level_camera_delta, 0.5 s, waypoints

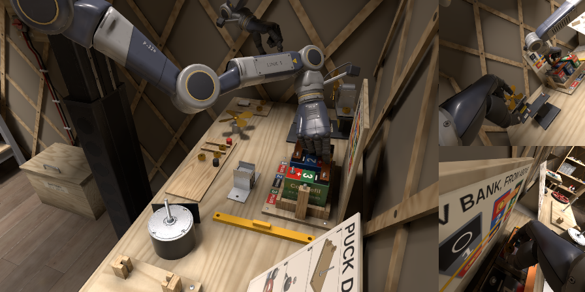R 245 443 575, 29 95 -8, -27 0 -96, 9, tips 15 30 124, 15 64 124, 7 45 63, -10 43 56, -22 42 51. L 167 314 981, 36 85 -37, -59 52 61, 31, tips 15 -15 125, 15 -78 125, 6 -43 74, -10 -41 66, -22 -39 59. Base. Camera 574, -3 57 82, 100 5 0

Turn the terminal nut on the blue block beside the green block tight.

R499499501500522500491t501511497i501490497m500500500r500500500l501499501 L500500500501501500499t500501500i500500500m500499499r500500499l500500499 B500500500
